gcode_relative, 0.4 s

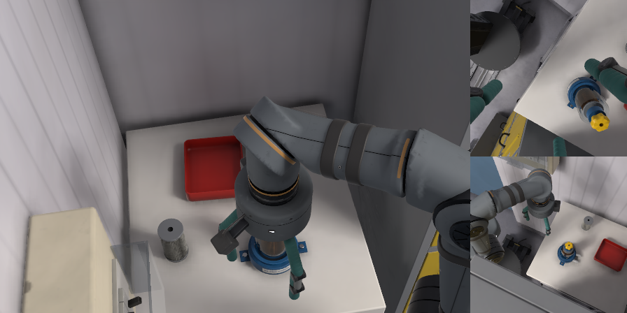R 357 242 258, 0 0 -100, 23 97 0, 114. Camera -72 317 1089, 61 -4 -79, -14 -99 -5

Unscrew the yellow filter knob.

G91 G1 X56.9 Y-9.9 Z-13.3 A-0.1 B0.2 C-43.3 S72.1
